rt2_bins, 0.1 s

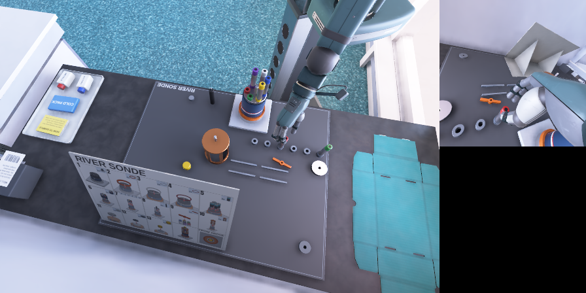R 406 -340 118, 26 10 -96, 37 -93 0, 32, tips 15 23 124, 24 70 126, 7 71 125. Base. Camera 621 -610 732, -35 7 -93, 25 97 -2

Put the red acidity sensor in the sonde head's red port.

0 128 128 122 128 128 128 168 128 128 128 128 128 128 128 128 128 128 128 128
